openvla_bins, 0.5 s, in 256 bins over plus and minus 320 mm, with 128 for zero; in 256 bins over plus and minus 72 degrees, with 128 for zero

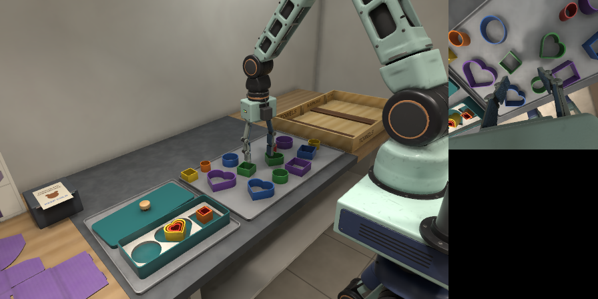R 113 11 974, 6 90 43, 88 -25 40, 75. Base. Camera 535, -6 -89 -44

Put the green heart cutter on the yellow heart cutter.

151 118 154 130 151 140 138 128 128 128
